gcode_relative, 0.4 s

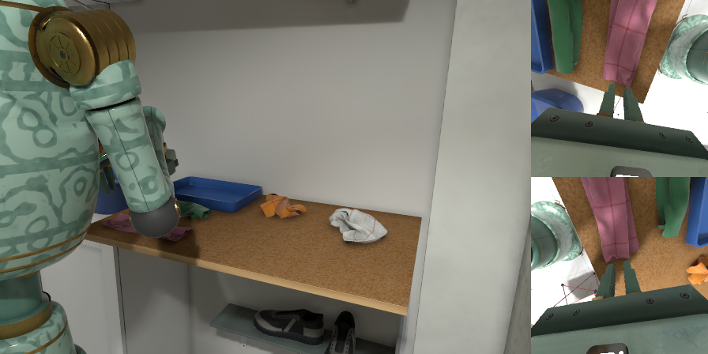R 373 -83 123, 26 1 -96, 96 -1 26, 16. L 375 121 123, 26 0 -97, -97 1 -26, 16. Base. Camera -416 -747 440, 88 41 -25, 42 -91 1

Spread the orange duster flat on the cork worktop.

T1 G91 G1 X-0.3 Y0.4 Z0.3
M100 (base) 19.1 -22.9 -0.5
